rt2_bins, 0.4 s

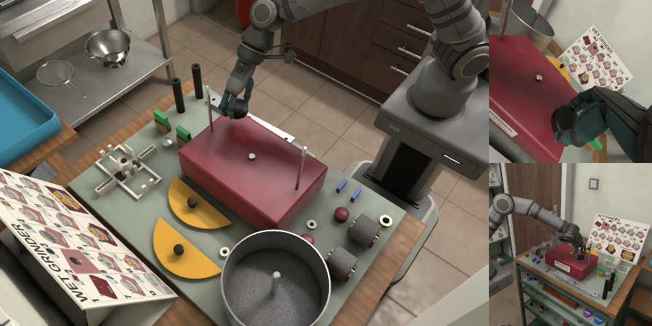R 460 -339 158, 1 -1 -100, 100 0 1, 44, tips 12 12 104, 18 69 105, 3 69 105. Base. Camera 950 93 828, -45 -38 -81, -65 76 0

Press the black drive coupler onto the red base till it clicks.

0 166 180 117 127 127 128 163 128 128 128 128 128 128 128 128 128 128 128 128
